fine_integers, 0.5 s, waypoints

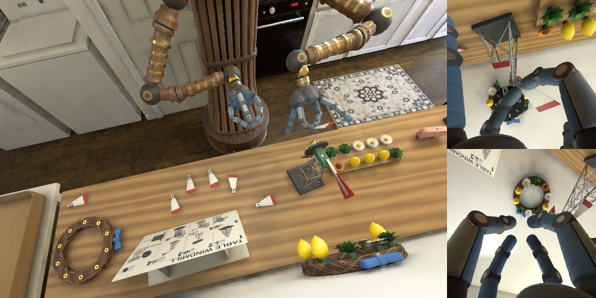R 618 -51 1039, 100 6 -1, -5 97 26, 32, tips 0 -26 178, 27 0 179, 0 26 179, -27 0 179. L 694 204 997, 81 8 -57, -38 82 -42, 7, tips 0 13 163, 130 0 170, 0 -14 163, -141 0 161. Base. Camera 1099 -201 1754, -47 2 -88, 20 98 -9
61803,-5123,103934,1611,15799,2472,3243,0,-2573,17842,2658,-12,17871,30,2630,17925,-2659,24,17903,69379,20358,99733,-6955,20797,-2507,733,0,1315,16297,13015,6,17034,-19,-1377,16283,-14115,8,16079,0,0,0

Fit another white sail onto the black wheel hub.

61805,-5129,103935,1602,15796,2469,3223,0,-2644,17897,2631,-28,17954,19,2619,17927,-2645,15,17905,72494,16509,104863,-2087,17430,78,0,0,834,15957,13141,5,16970,-19,-671,15776,-14119,8,16073,-4,8,1
